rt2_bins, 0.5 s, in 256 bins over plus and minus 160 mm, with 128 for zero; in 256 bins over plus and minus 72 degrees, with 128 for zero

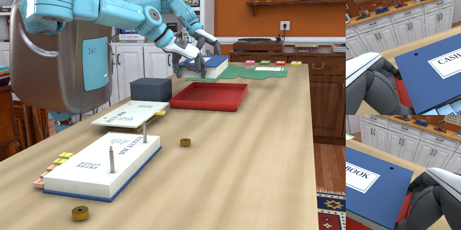R 548 -132 113, 0 45 -89, 100 -4 -2, 41, tips 7 10 123, 12 88 125, 6 43 72. L 549 131 117, 1 -46 -89, -100 -3 1, 41, tips 8 -10 124, 12 -89 125, 6 -43 73. Base. Camera 834 -1271 309, -28 92 -27, 96 29 -2

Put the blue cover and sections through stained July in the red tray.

0 151 128 97 128 128 128 148 128 128 128 128 128 128 128 128 128 153 128 97 128 128 127 149 128 128 128 128 128 128 128 128 128 128 128 128
